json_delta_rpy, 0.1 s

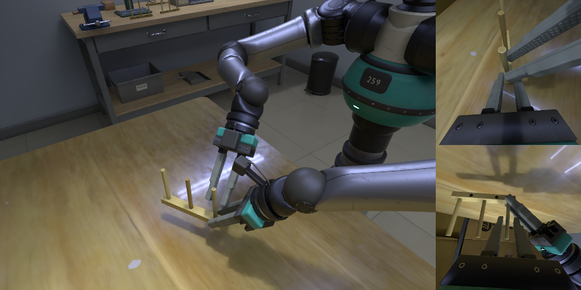R 512 -13 134, 63 36 -68, -49 87 1, 23. L 520 -6 79, 35 -61 -71, -87 -50 0, 19. Camera 695 302 551, -41 -68 -61, -84 54 -3

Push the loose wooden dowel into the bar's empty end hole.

{"right": {"position": {"x": -4.8, "y": -2.6, "z": 6.7}}, "left": {"grip": 0.00}}
